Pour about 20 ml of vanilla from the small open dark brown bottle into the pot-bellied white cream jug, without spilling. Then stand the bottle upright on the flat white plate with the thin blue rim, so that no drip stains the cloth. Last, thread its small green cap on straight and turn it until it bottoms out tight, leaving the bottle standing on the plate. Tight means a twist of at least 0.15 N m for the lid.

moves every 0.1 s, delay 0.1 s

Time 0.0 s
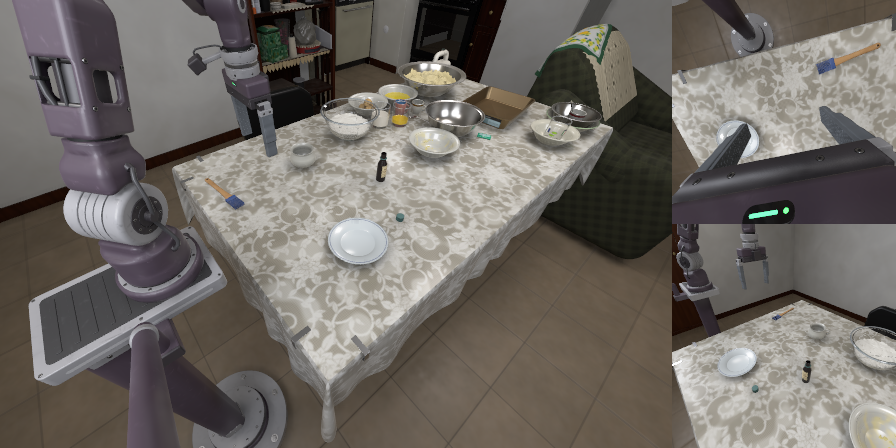C547 R451590401500600500437500577110e430489353

hold
R507503501499503501500
R518506503498509502500
R532512506497516505500
R544517508496523507500
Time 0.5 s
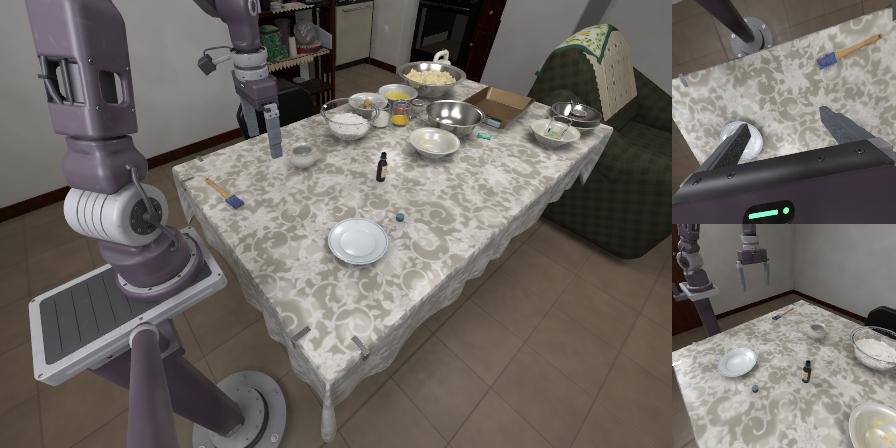C547 R455591402498600498443500582110e432491355

R551520509496527509500
R551520511497528509500
R550520512498529510500
R549520512499529510500
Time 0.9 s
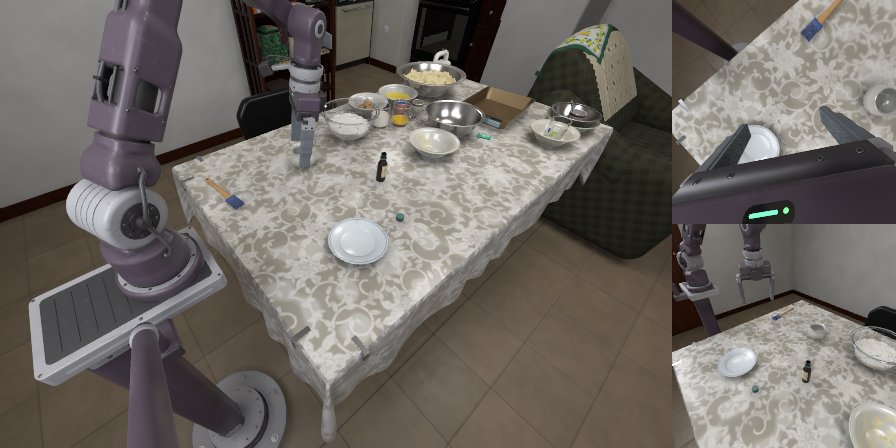C547 R476600406483598496479500598110e448502368

R547520513500528511500
R545520514501528511500
R543521515503528511500
R541520516504528511500
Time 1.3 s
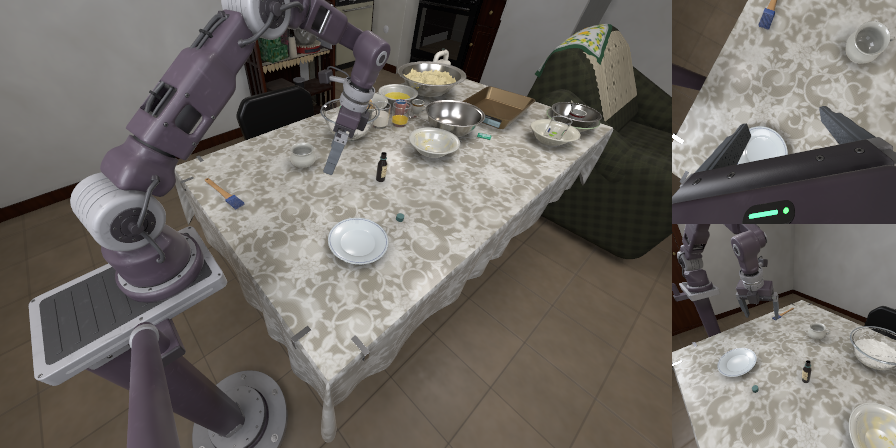C547 R498609412465593508525501597110e473525374

R539520516505528511500
R537519517507528510500
R535519518508528510500
R534518518509528510500
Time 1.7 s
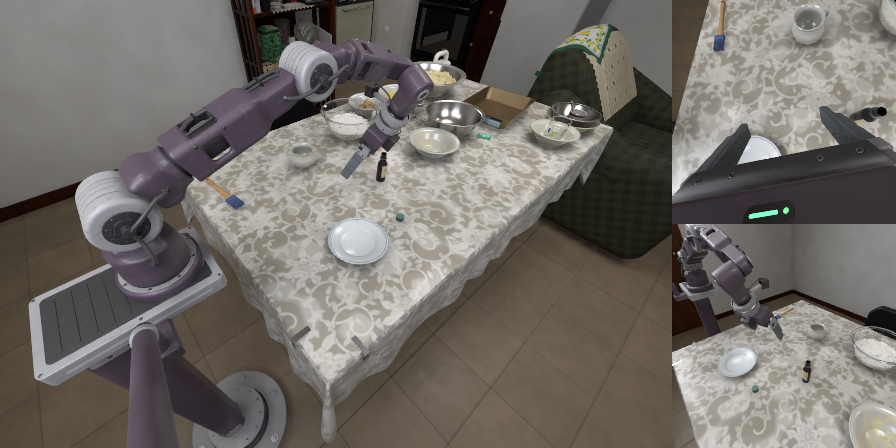C547 R511616418459587528557500582110e485540371

R531518519510528509500
R529518520512527508500
R527518520513527508500
R525517519514527507500
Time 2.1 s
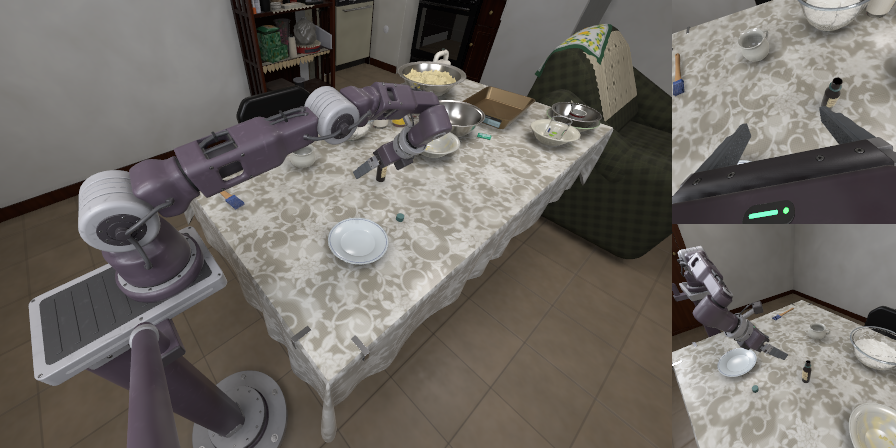C547 R524624425464575555584500555110e494555364

R521517519515527505500
R519517519515527504500
R514514516514524503500
R509512512512520502500
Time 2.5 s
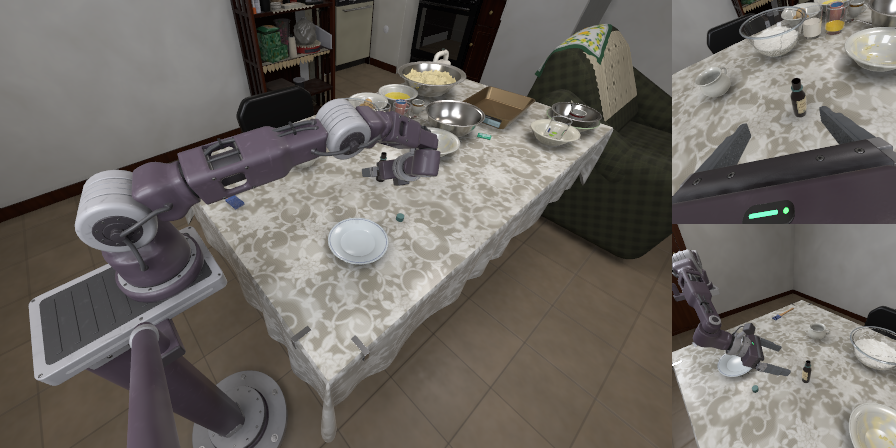C547 R533631433484558579598500520110e499557357

R505508509509515500500
R502505507506510500500
R501503504503506500500
R500502501
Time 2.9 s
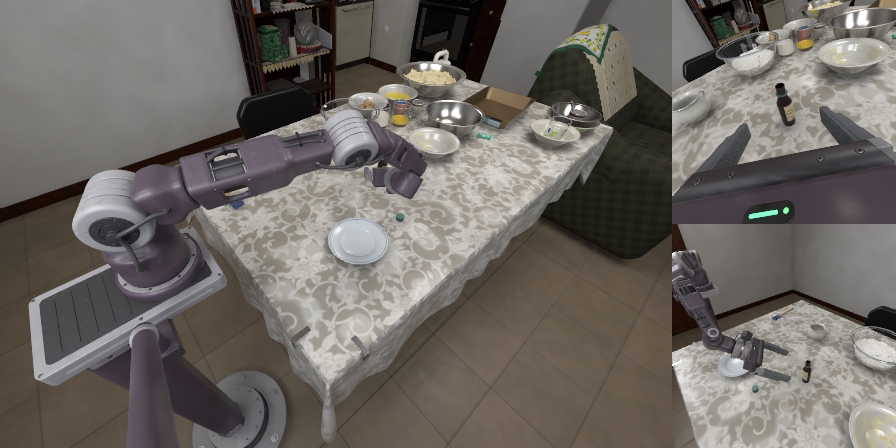C547 R535635436500548588600500500110e502559350

hold
hold
R499500502500499500495
R500504509
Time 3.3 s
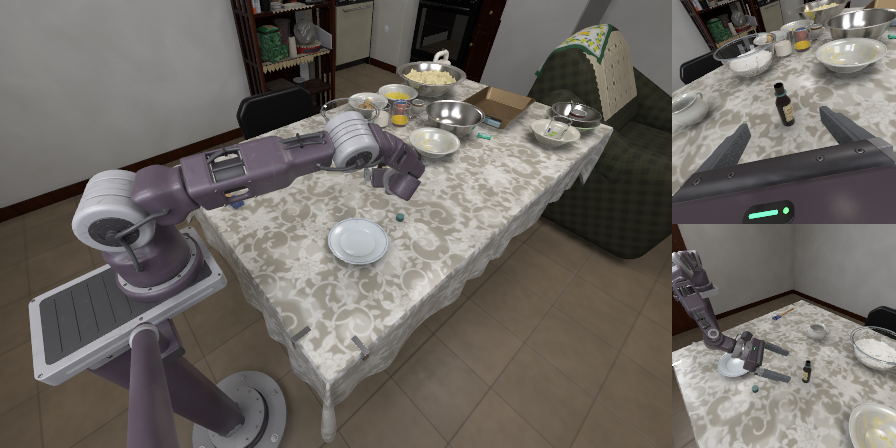C547 R535635436501548588600500499110e502559350

R500509517
R501513524
R501515528500501500495
R501516529
